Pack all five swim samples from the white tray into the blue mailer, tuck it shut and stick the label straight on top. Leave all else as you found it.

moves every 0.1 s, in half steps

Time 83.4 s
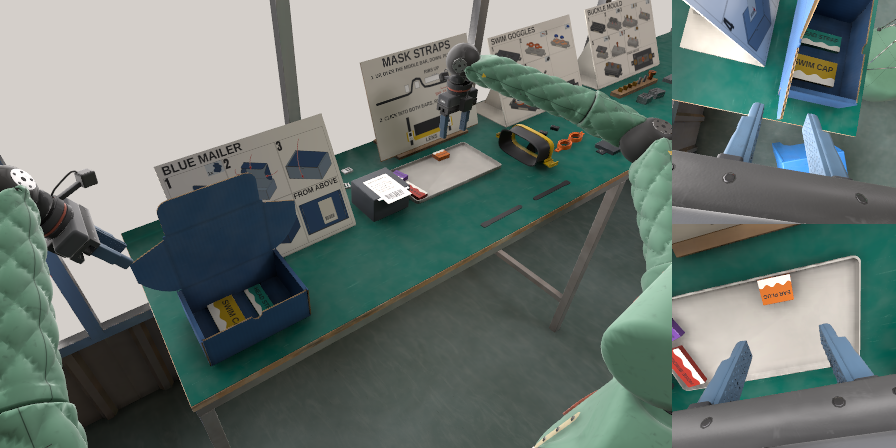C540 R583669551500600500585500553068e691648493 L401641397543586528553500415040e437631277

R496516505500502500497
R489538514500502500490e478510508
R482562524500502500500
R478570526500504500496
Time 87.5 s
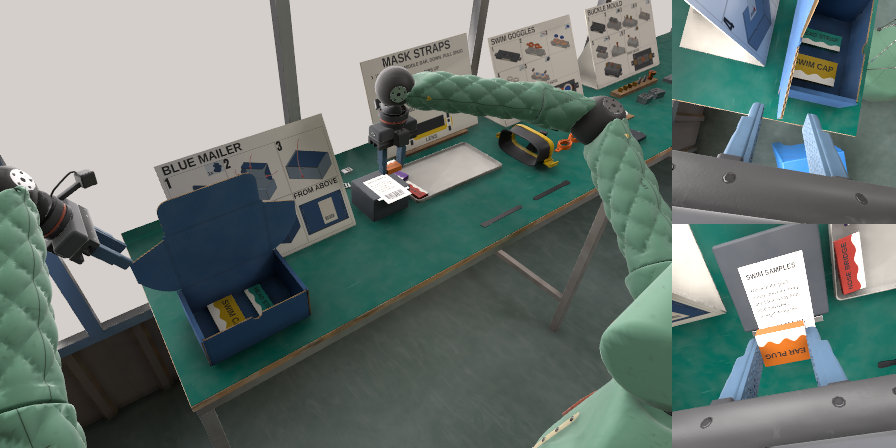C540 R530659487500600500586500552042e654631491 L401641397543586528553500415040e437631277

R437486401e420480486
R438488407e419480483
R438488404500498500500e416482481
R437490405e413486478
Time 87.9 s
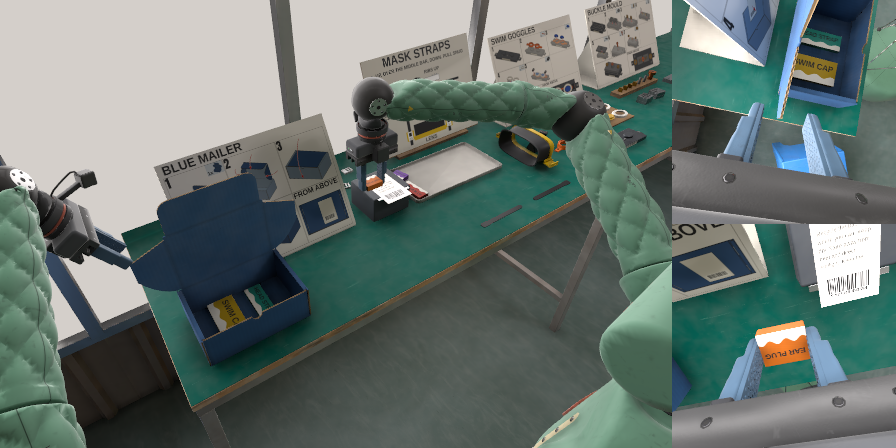C540 R516657467500600500585500552042e639626488 L401641397543586528553500415040e437631277

R437492405e410486476
R432494405e408486472
R433496407e408488469
R433498407e406492465
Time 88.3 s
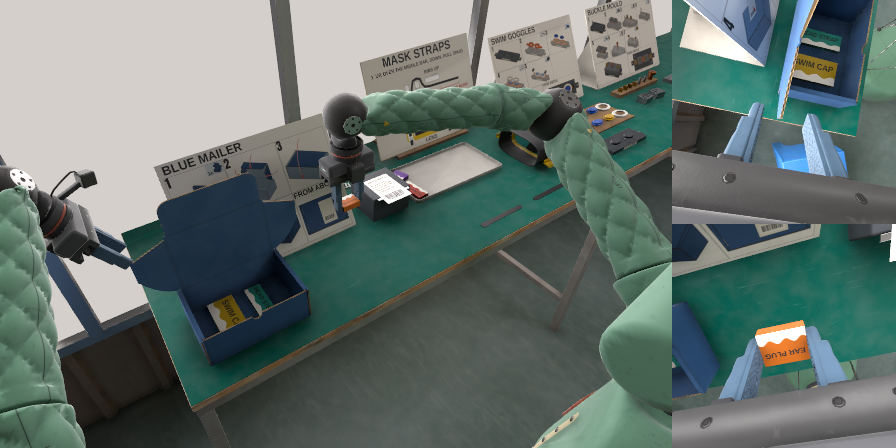C540 R501656447500600500585499552042e622621482 L401641397543586528553500415040e437631277

R431498409e405494462
R429500412e403498458
R425504414e403498453
R421508416e399502447
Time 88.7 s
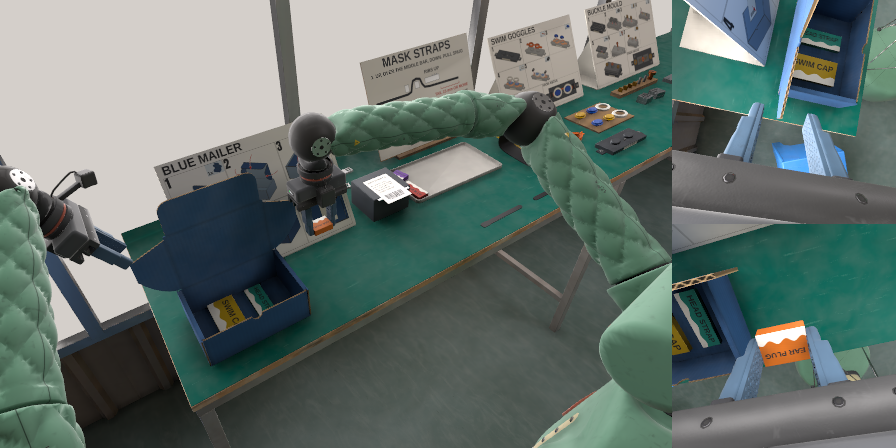C540 R486657429501600500585499552042e603619473 L401641397543586528553500415040e437631277

R420508420e399506445
R416512425499498502500e398512442
R413514430
R411518436
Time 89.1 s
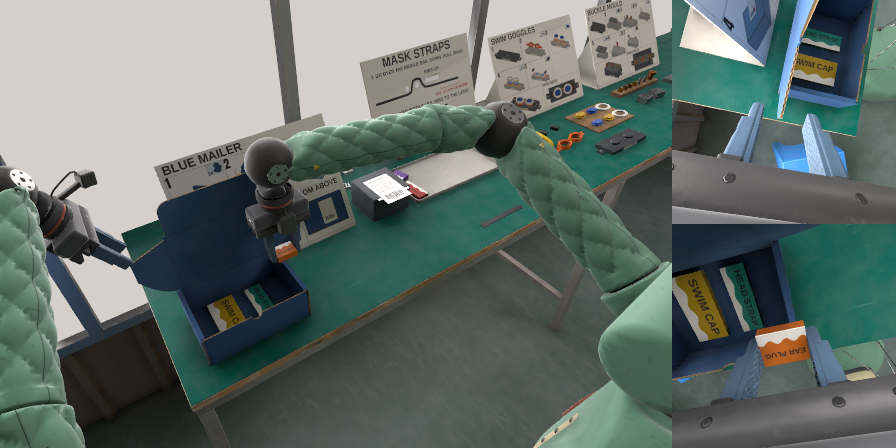C540 R468660413501600500585500553042e584619461 L401641397543586528553500415040e437631277

R407520443
R402522450
R402524457e401532419
R418520469
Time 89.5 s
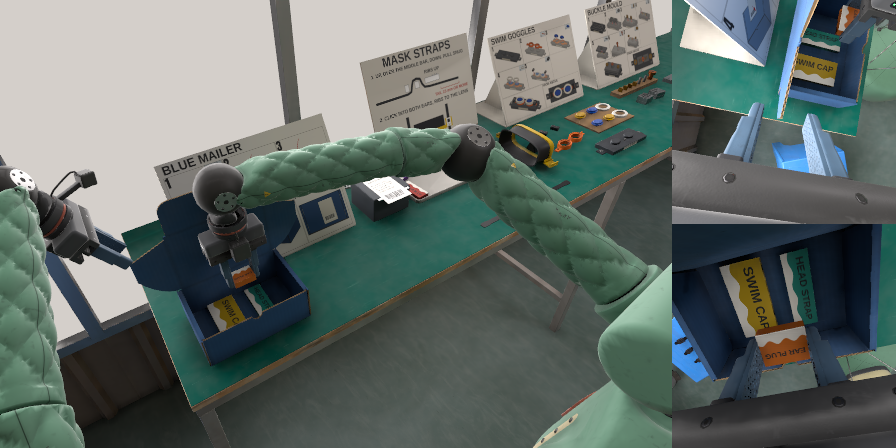C540 R447665402501600499585500553042e566623446 L401641397543586528553500415040e437631277

R437514480
R468506493
R491500498
hold
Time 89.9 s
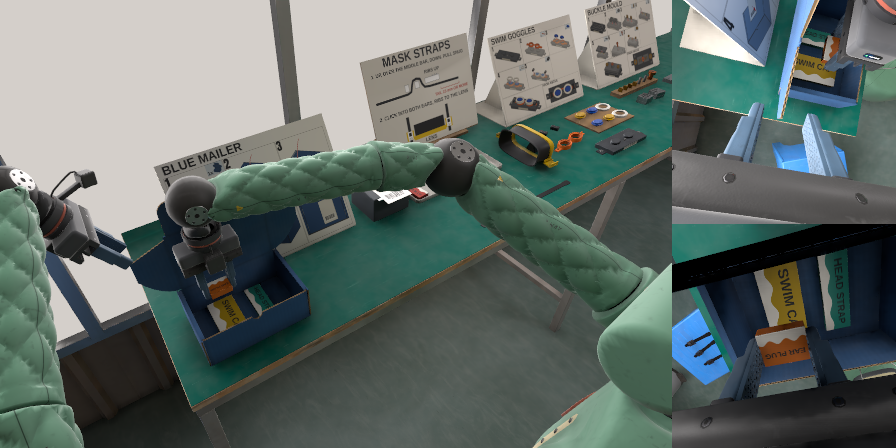C540 R438667399500600500585500553042e559625439 L401641397543586528553500415040e437631277

hold
hold
hold
R498530506
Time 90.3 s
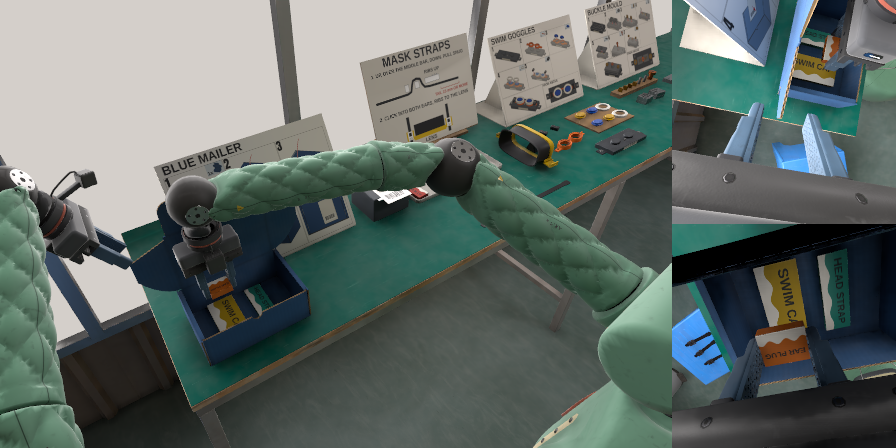C540 R438667399500600500585500553042e559625439 L401641397543586528553500416040e437631277

R496564512
R496584512
R501576506
R503566500
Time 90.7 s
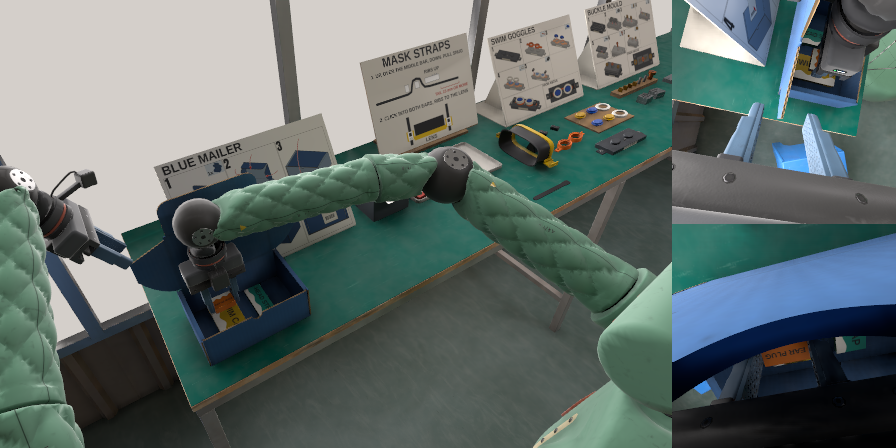C540 R437683401500600500585500553042e557633443 L401641397543586528553500415040e437631277

R504548501
R503532500
R503514500500500500510
hold
